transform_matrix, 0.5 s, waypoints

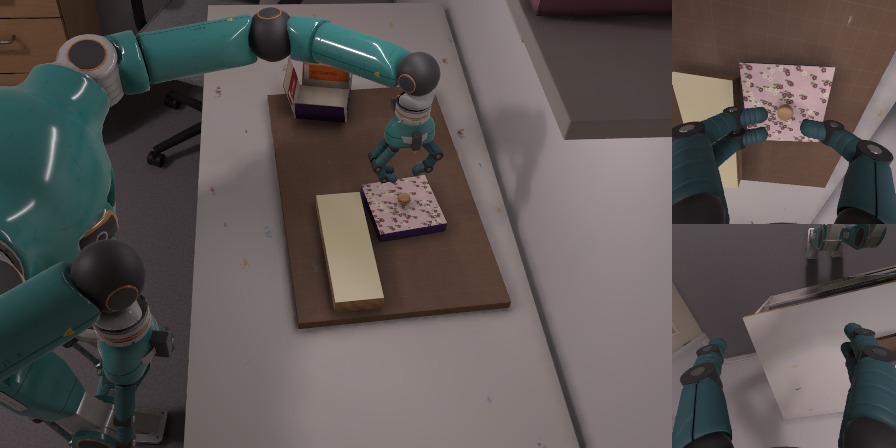R 336 -351 265, 0 0 -100, 0 100 0, 126, tips 0 -75 146, 12 74 147, -12 74 147. L 646 235 105, 0 0 -100, 94 34 0, 32, tips 0 25 130, 12 -24 131, -12 -24 131. Base. Camera 584 -793 1106, -4 66 -75, 99 10 4
right matrix: -1.000 0.000 0.000 0.336 0.000 1.000 -0.001 -0.351 0.000 -0.001 -1.000 0.265; gripper: 0.126; thumb: 0.000 -0.075 0.146; index: 0.012 0.074 0.147; middle: -0.012 0.074 0.147
left matrix: -0.336 0.942 -0.001 0.646 0.942 0.336 -0.005 0.235 -0.004 -0.003 -1.000 0.105; gripper: 0.032; thumb: 0.000 0.025 0.130; index: 0.012 -0.024 0.131; middle: -0.012 -0.024 0.131
base: 0.000 0.000 0.000

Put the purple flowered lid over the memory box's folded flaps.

right matrix: -1.000 0.000 0.000 0.336 0.000 1.000 0.000 -0.351 0.000 0.000 -1.000 0.265
left matrix: -0.345 0.938 0.004 0.652 0.938 0.345 -0.008 0.224 -0.009 0.001 -1.000 0.074
